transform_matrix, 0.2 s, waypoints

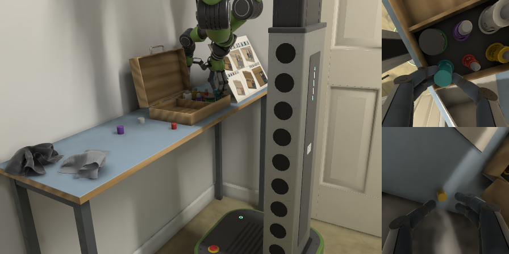R 526 -259 57, 0 24 -97, -56 81 20, 35, tips 0 -27 145, 12 26 146, -12 26 147. L 276 -148 73, -3 2 -100, 90 -42 -4, 22, tips 0 17 143, 12 -21 146, -12 -23 146. Base. Camera -478 1200 443, 53 -78 -33, -84 -54 -4
right matrix: -0.830 -0.558 0.002 0.526 -0.541 0.805 0.242 -0.259 -0.136 0.200 -0.970 0.057; gripper: 0.035; thumb: 0.000 -0.027 0.145; index: 0.012 0.026 0.146; middle: -0.012 0.026 0.147
left matrix: 0.425 0.905 -0.030 0.276 0.905 -0.425 0.020 -0.148 0.005 -0.035 -0.999 0.073; gripper: 0.022; thumb: 0.000 0.017 0.143; index: 0.012 -0.021 0.146; middle: -0.012 -0.023 0.146
base: 0.000 0.000 0.000

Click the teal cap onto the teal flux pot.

right matrix: -0.830 -0.558 0.002 0.526 -0.541 0.805 0.241 -0.259 -0.136 0.199 -0.970 0.057; thumb: 0.000 -0.026 0.145; middle: -0.012 0.025 0.146
left matrix: 0.425 0.905 -0.029 0.276 0.905 -0.425 0.019 -0.148 0.005 -0.034 -0.999 0.076; gripper: 0.007; thumb: 0.000 -0.008 0.131; index: 0.012 0.002 0.137; middle: -0.012 0.001 0.138
